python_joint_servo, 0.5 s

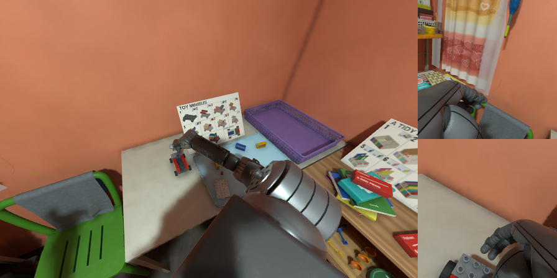R joints 19 35 -14 84 29 -56 40, 588 -343 821, 13 26 -96, 91 -41 1, 40, tips 13 13 104, 20 65 105, 5 65 105, -9 34 53, -18 33 49. L joints -23 67 56 128 89 -65 68, 427 345 1199, 35 -72 -60, -90 -43 -1, 81, tips 13 10 103, 18 -89 104, 3 -89 105, -11 -90 102, -24 -88 86. Torso joints 753. Base. Head -50 44. Camera 106 -62 1427, 47 -55 -69, -76 -65 0
right.servo_j([0.329, 0.614, -0.242, 1.462, 0.503, -0.974, 0.699])
right.gripper.move(0.040)
right.move_thumb(0.013, 0.013, 0.104)
right.move_index(0.020, 0.065, 0.105)
right.move_middle(0.005, 0.065, 0.105)
right.move_ring(-0.009, 0.034, 0.053)
right.move_little(-0.018, 0.033, 0.049)
left.servo_j([-0.395, 1.177, 0.973, 2.237, 1.553, -1.134, 1.185])
left.gripper.move(0.081)
left.move_thumb(0.013, 0.010, 0.103)
left.move_index(0.018, -0.089, 0.104)
left.move_middle(0.003, -0.089, 0.105)
left.move_ring(-0.011, -0.090, 0.102)
left.move_little(-0.024, -0.088, 0.086)
torso.move(0.753)
base.move(0.000, 0.000, 0.000)
head.move(-0.868, 0.761)

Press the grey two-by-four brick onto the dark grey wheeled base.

right.servo_j([0.334, 0.618, -0.247, 1.465, 0.501, -0.979, 0.692])
right.gripper.move(0.028)
right.move_thumb(0.013, 0.019, 0.104)
right.move_index(0.020, 0.058, 0.105)
right.move_middle(0.005, 0.058, 0.105)
right.move_ring(-0.009, 0.034, 0.055)
